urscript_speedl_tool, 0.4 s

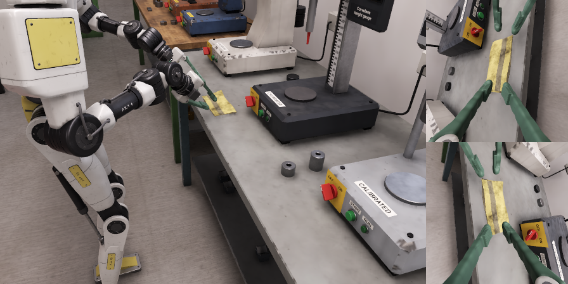R -17 579 1167, 49 65 57, 69 -70 20, 24. L -59 580 1316, 73 65 -20, -68 70 -21, 22. Camera 1499, 0 54 84, 100 0 0

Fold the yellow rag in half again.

speedl(in_tool([0.006, 0.005, -0.020, -0.02, 0.00, -0.01]), a=5) # right
rq_move(205) # right
speedl(in_tool([0.007, -0.006, -0.019, 0.01, 0.00, 0.01]), a=5) # left
rq_move(204) # left
